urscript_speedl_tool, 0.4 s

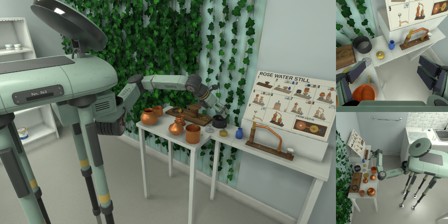R 270 506 1046, 62 74 25, 44 -7 -89, 120. Base. Camera 724, -1 44 90, 100 2 0

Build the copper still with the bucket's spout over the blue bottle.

speedl(in_tool([0.040, -0.113, 0.000, 0.32, 0.17, -0.15]), a=5)
rq_move(0)
set_base([0.000, 0.000, 0.000])
